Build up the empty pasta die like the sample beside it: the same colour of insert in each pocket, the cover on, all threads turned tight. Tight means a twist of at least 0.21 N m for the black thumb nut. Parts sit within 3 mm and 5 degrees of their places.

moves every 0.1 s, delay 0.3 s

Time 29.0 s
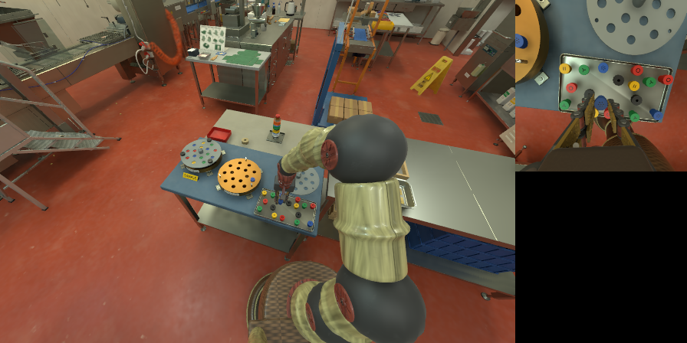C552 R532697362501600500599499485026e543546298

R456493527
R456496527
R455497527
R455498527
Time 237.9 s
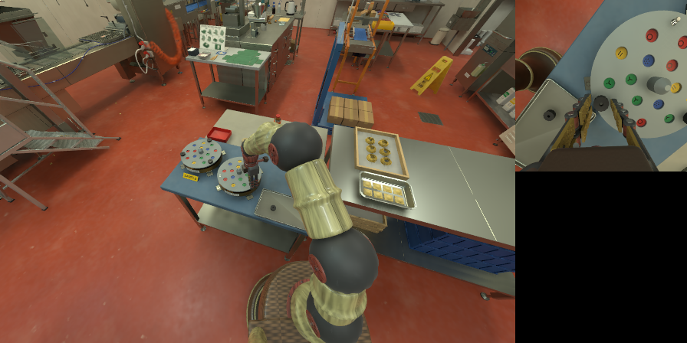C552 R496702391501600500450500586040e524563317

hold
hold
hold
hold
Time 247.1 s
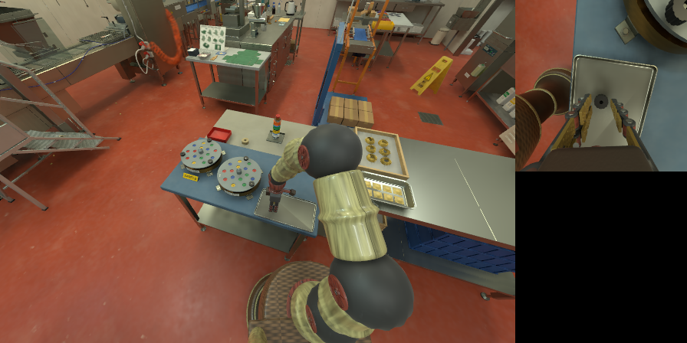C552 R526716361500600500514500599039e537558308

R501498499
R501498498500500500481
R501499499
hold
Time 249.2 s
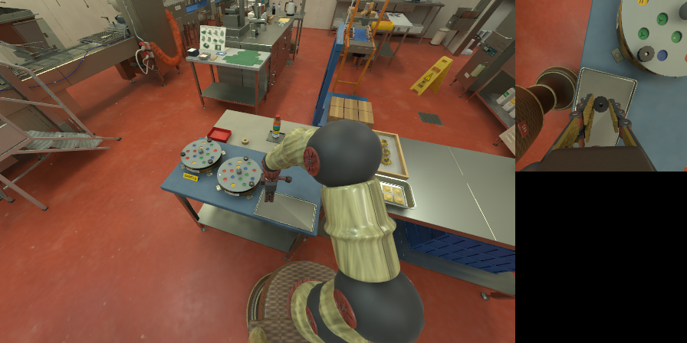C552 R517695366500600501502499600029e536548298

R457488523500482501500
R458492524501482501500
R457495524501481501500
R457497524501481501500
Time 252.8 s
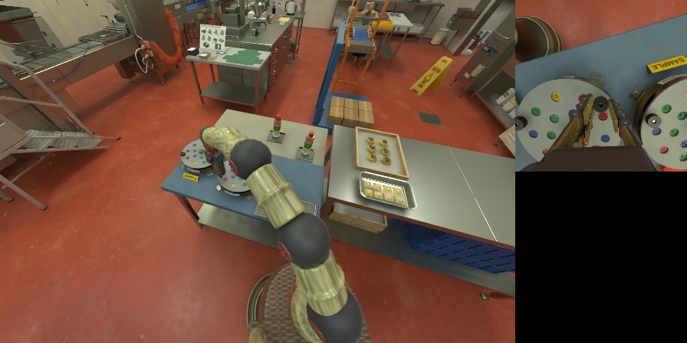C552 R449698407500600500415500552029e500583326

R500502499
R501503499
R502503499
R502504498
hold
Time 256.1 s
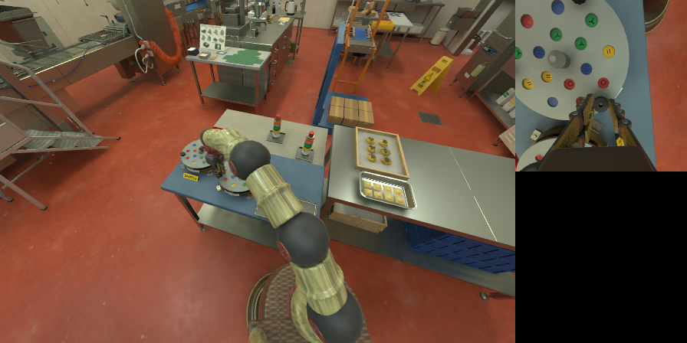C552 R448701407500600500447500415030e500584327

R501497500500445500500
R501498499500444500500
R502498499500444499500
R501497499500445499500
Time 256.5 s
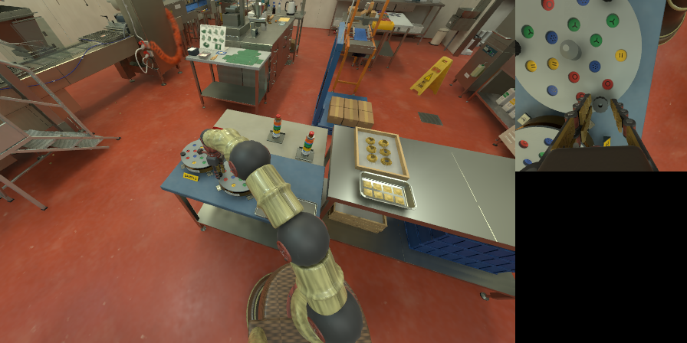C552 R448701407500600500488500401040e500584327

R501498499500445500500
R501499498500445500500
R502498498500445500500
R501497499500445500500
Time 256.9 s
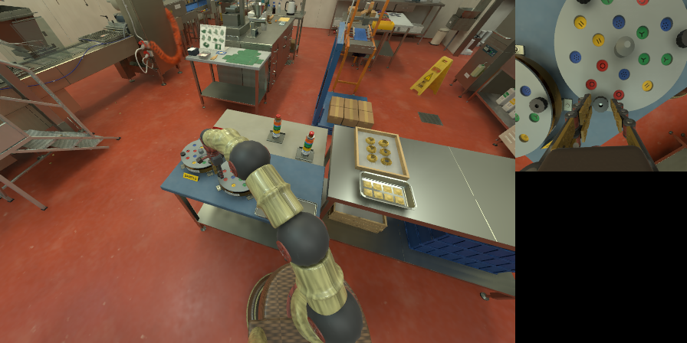C552 R448701407500600500566500425040e500584327

R501498499500445500500
R501498499500445499500
R501498499501444499500
R501498499501444500500
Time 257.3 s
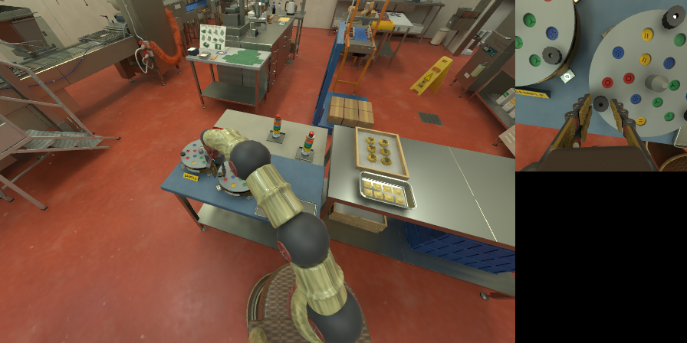C552 R448701407500600500600500498040e500584327

R502498498500445500500
R502498499500445500500
R501498499500445500500
R501498499500445499500
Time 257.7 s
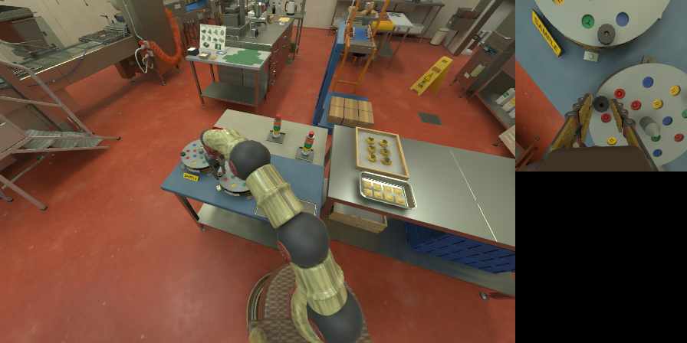C552 R449701406500600500569500573040e500584327

R501497499501445499500
R501498499500445500500
R501498498500445500500
R501498499500445500500
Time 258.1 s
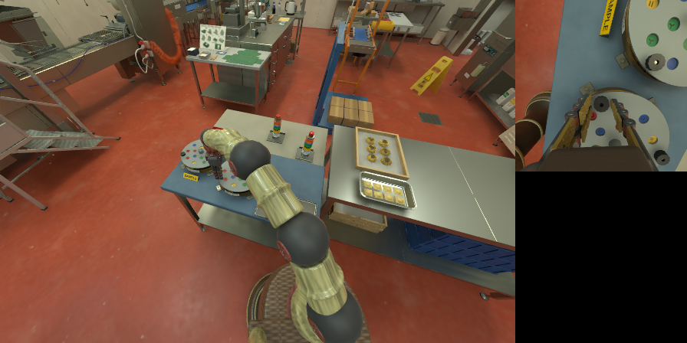C552 R449701407500600500493500600040e500584327

R501498499500444500500
R501498499501444500500
R501498498501445500480
R501498498500445499500
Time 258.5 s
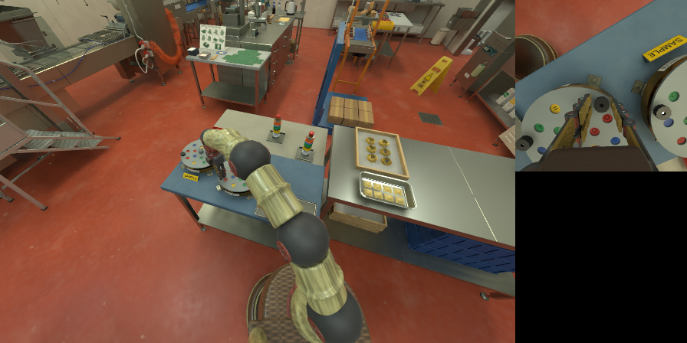C552 R449701407500600500422500562040e500584327

R501497499500449499500
R501498499500468500500
hold
R502498499500498500500
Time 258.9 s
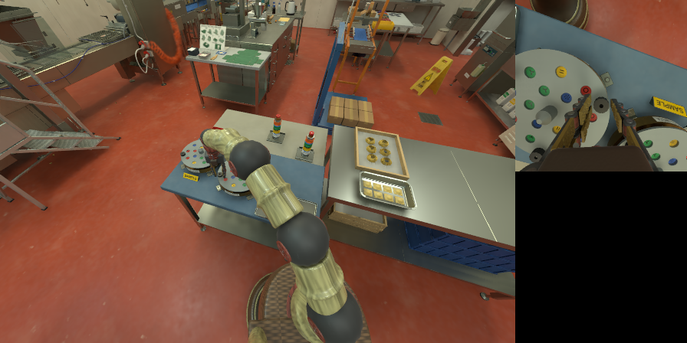C552 R448701407500600500401500485040e500584327

hold
hold
hold
R501498499501523500500
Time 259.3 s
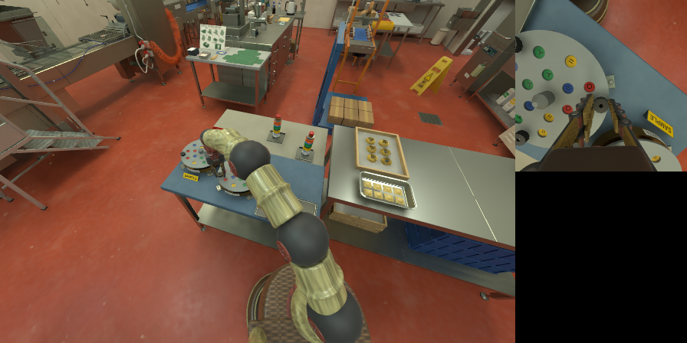C552 R449701406500600500406500466030e500584327

R501498499501546501500
R502498499500555501500
R502498499500556501500
R502498499500556501500
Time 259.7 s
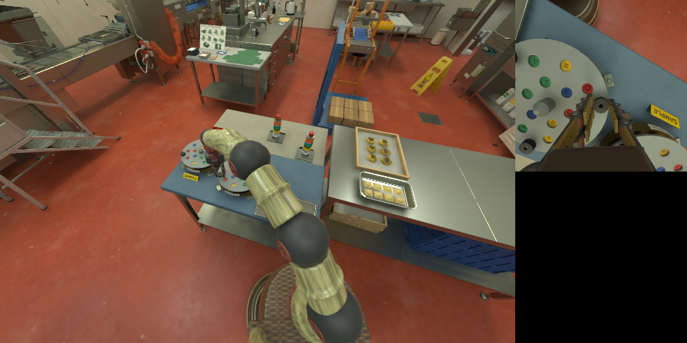C552 R449701406500600500401500489030e500584327

R502498499500555501500
R502498499500555501500
R502498498500556501500
R503498498500556501500
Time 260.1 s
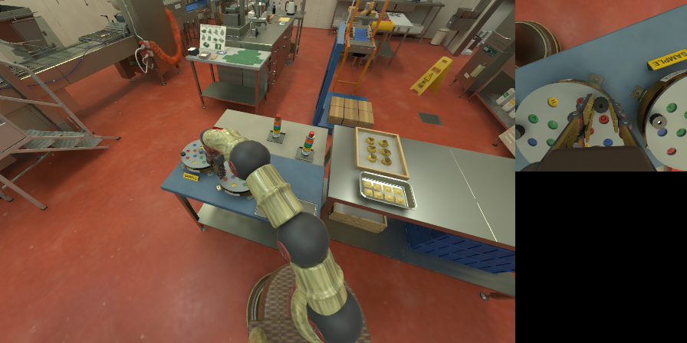C552 R449701407500600500425500566030e500584327

R503498498500555501500
R503498498500555500500
R503498498500556500500
R502498497500556500500
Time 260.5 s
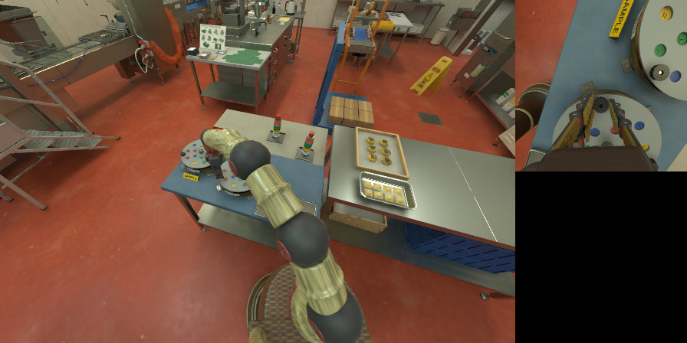C552 R449701406500600500498500600030e500584327

R502498497500555500500
R502498497500555500500
R502498497500555500500
R502498497500556501500
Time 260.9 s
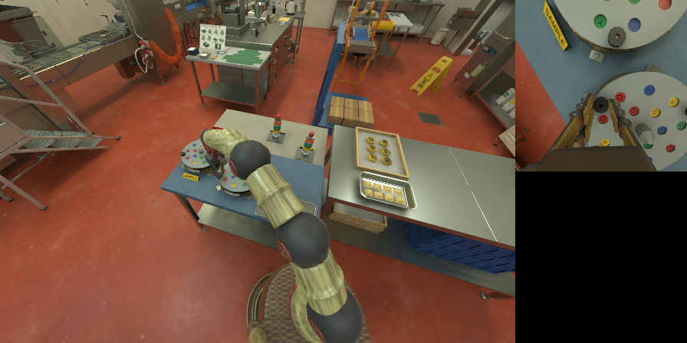C552 R449702407500600500573500569030e500584327

R502498497500556501500
R501498497499555501500
R501498497499555501500
R501498497500555501500
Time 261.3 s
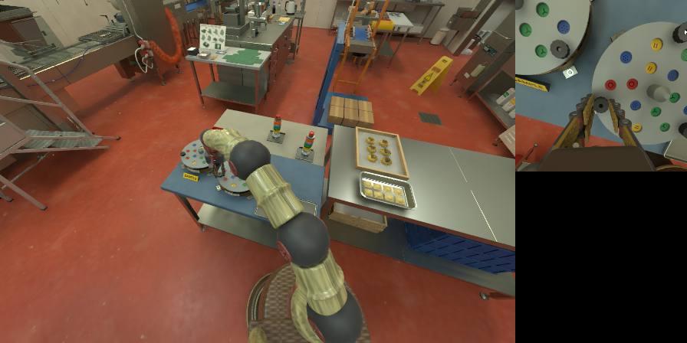C552 R449702407500600501600500492030e500584327

R501498497500553501500
R501498498500540501500
R501498498500526501500
R501498498500520501500
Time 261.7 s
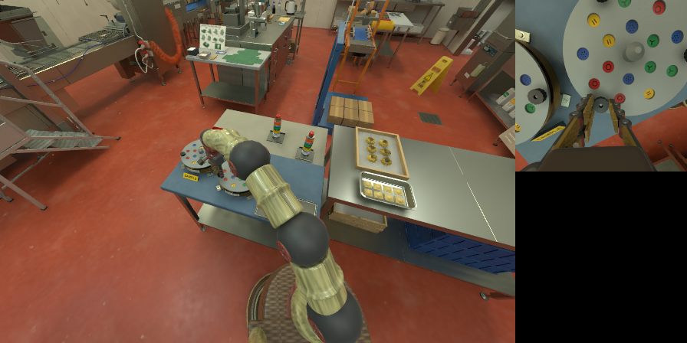C552 R449702406501600500562500422030e500584327

R501498498500519501500
R501498498500518501500
R501498498501520501500
R501498498501534501500
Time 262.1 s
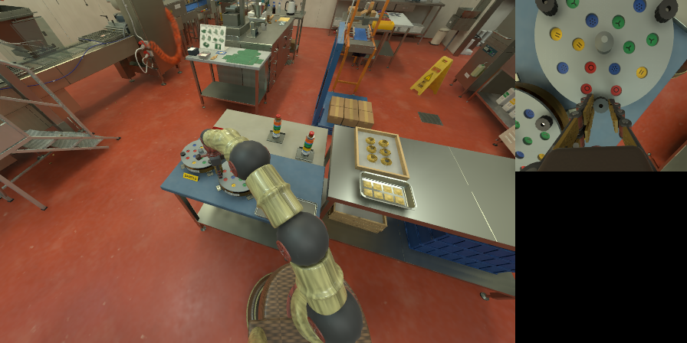C552 R449702407500600500526500403030e500585327

R501498498500548500510
R501498498500554500500
R501498498501547501500
R501498499500509501500
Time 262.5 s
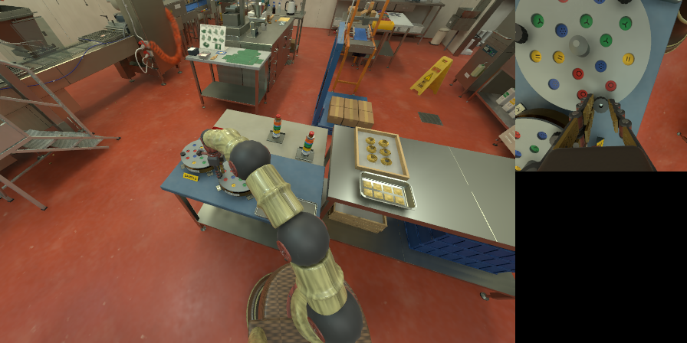C552 R449702406500600500483500401030e500584327

R501497499500468500500
R501497499500449500500
R501498499500445500500
R501498499500444499500
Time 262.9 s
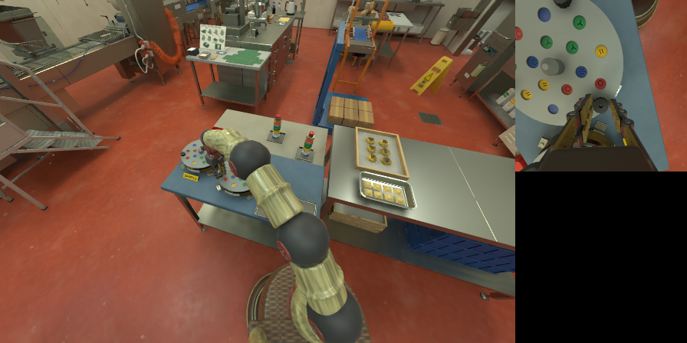C552 R449702406500600500450500414039e500584327

R501498499501444499500
R501498498500445500500
R502498498500445500500
R502498500500445500500
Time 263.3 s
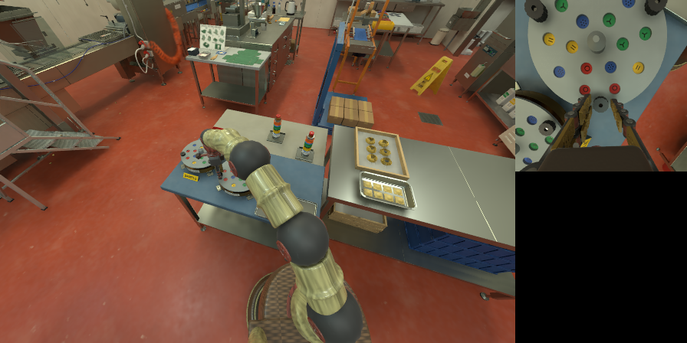C552 R448702407500600500529500404040e500585327

R501498499500445500500
R501498499500445500500
R501498499500445499500
R501498499501445499500
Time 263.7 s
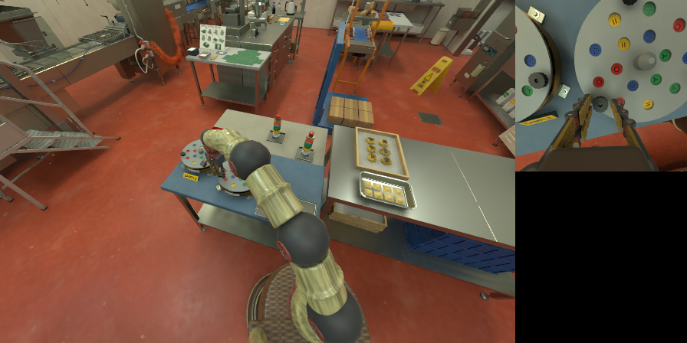C552 R449702407500600500590500457040e500584327

R501498499500444500500
R501498498500444500500
R501498499500445500500
R501498499500445500500
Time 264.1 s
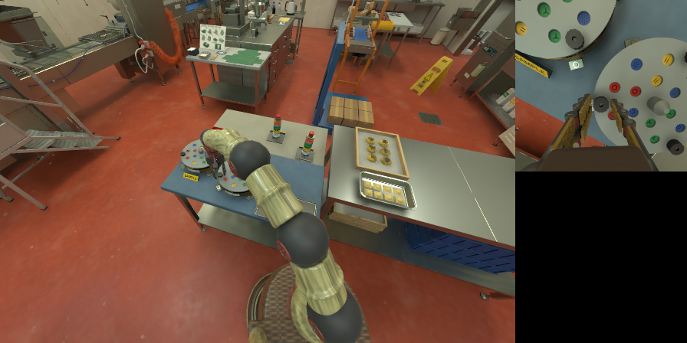C552 R449702406500600500593500537040e500584327

R501498499500445499500
R502498498501445499500
R501498498501445500500
R501497499500445500500
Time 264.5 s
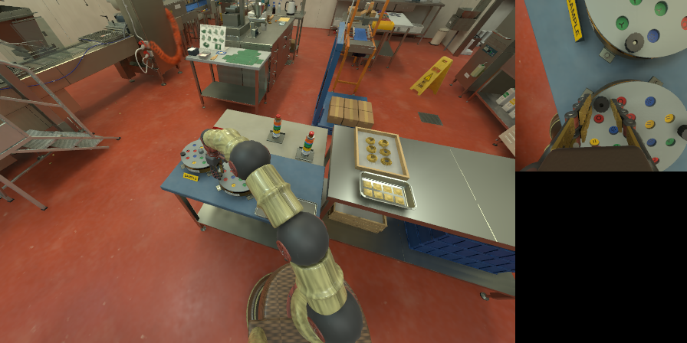C552 R448702407500600500535500594040e500585327

R501497499500445500500
R501498499500445500500
R501498499500445499500
R501498499500444499500
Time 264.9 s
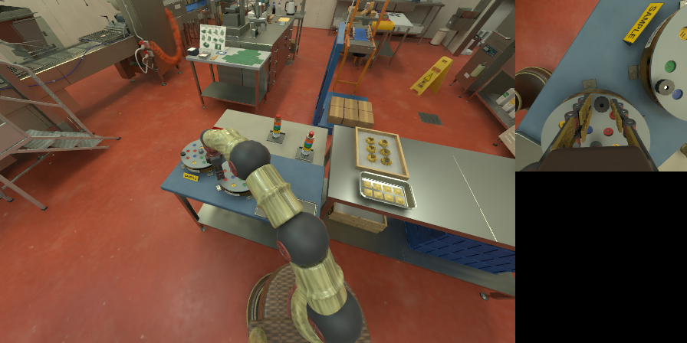C552 R448702407500600500454500589040e500584327

R501498498500444500480
R502498498500445500500
R502497499500449500500
R501498499500468500500
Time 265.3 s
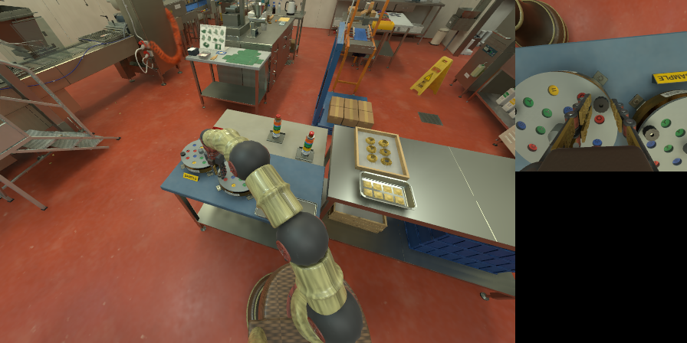C552 R448702407501600500403501526040e499585327

hold
R501498499500498500500
hold
hold
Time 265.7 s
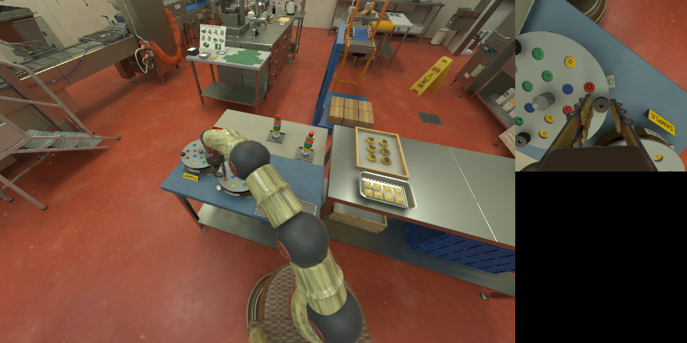C552 R449702407500600500405500468033e499585327

hold
R501498499501523501500
R501498499501547501500
R501498499500555501500
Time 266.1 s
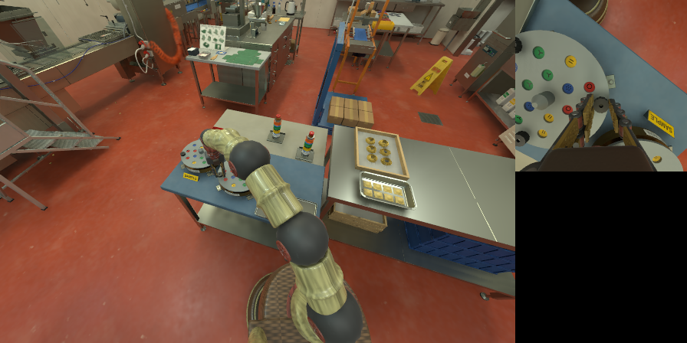C552 R449702407500600500406500467030e499585327

R501498499500555501500
R502498499500555501500
R502498499500555501500
R502498499500555501500
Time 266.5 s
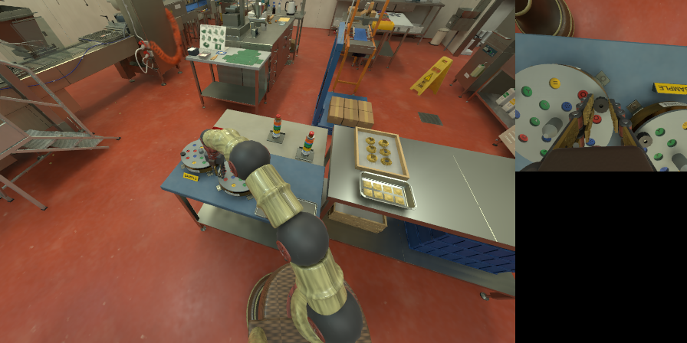C552 R449702407500600500405500531030e500584327

R502498498500556501500
R502498498500556501500
R502498498501555501500
R502498498501555501500
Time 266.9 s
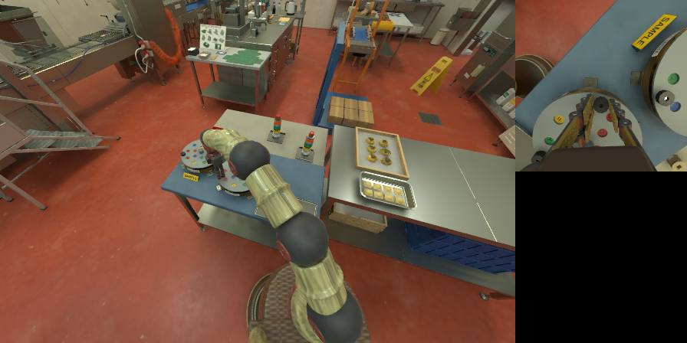C552 R449702407500600500458500591030e500585327

R502498498500556501500
R502498498500556500500
R502498498500555500500
R502498497500555501500
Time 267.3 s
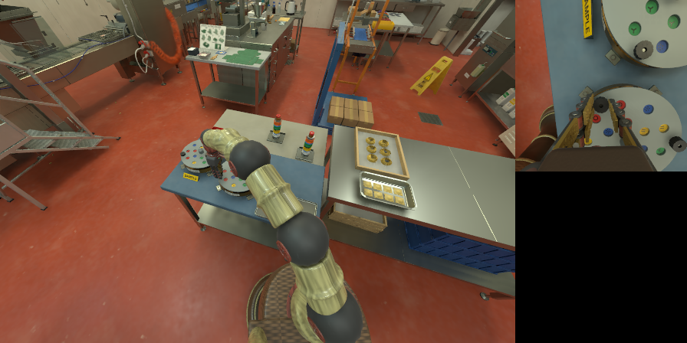C552 R448702407500600500539500592030e500584327

R502498497500555501500
R502498497500555501500
R502498497499555501500
R502498497499556501500
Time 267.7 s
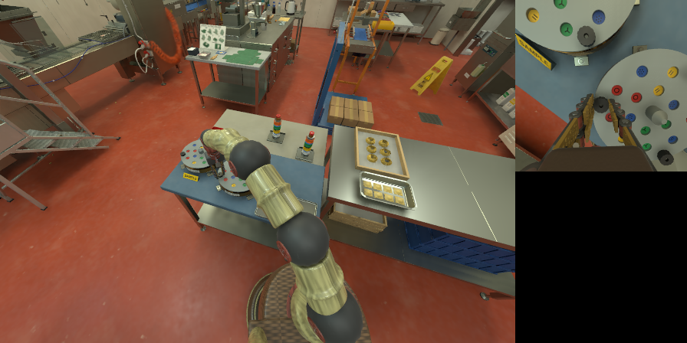C552 R449702407500600501594500533030e500584327

R502498497499556501500
R501498497500555501500
R501498497500555501500
R501498497500555501500
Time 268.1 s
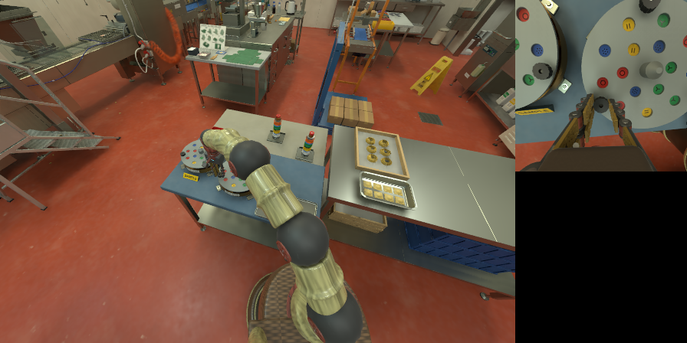C552 R449702406501600500588500453030e500584327

R501498498500555501500
R501498498501556501500
R501498498501556501510
R501498498501555501500
